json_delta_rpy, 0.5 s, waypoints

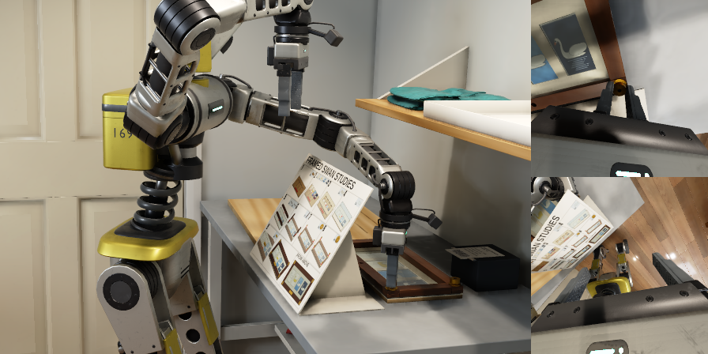R 303 -157 435, 0 0 -100, 0 -100 0, 110. L 508 16 50, 0 0 -100, -1 -100 0, 22. Base. Camera 577 -1622 600, -21 96 -20, 98 22 3

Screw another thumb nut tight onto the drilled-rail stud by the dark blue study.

{"left": {"rotation": {"roll": 0.0, "pitch": 0.0, "yaw": -60.4}, "grip": 0.11}, "base": {"forward": 0.0, "left": -0.1, "turn_left": 0.0}}
